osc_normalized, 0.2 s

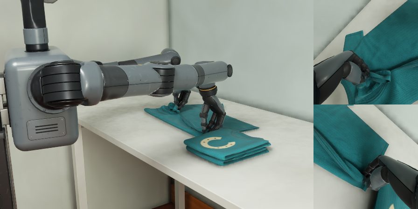R 627 130 30, -41 -6 -91, 90 13 -42, 0, tips 14 43 121, 24 56 124, 6 59 124, -13 52 121. L 650 461 38, -37 -6 -93, -92 -14 38, 0, tips 16 -46 121, 24 -56 124, 6 -55 124, -13 -50 121. Base. Camera -17 -1198 507, 32 92 -25, 94 -33 -3

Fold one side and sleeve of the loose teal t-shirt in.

[0.003, -0.002, 0.003, 0.014, -0.111, 0.000, 1.00, -0.012, -0.059, 0.043, 0.006, 0.032, 0.020, 0.000, 0.017, 0.008, 0.001, 0.013, 0.000, 0.006, 0.001, -0.010, 0.009, -0.080, 0.000, 1.00, -0.013, 0.059, 0.045, 0.006, -0.040, 0.020, 0.000, -0.024, 0.010, 0.001, -0.019, 0.000, 0.000, 0.000, 0.000]
